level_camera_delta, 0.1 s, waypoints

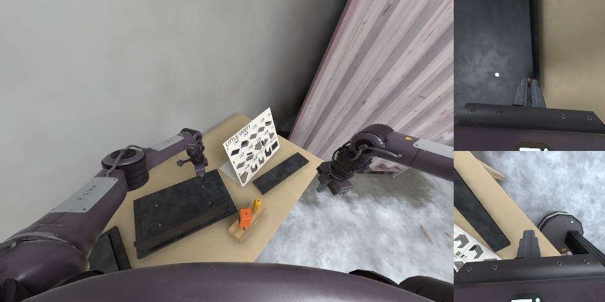R 377 568 271, 0 100 0, 17 0 -98, 0. L -145 734 449, 0 100 1, -27 -1 96, 6. Base. Head 0 50. Camera 1572, 0 77 64, 100 0 0

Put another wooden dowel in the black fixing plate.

R500500500500500501501 L500505501500501500494 B500500500 E499501
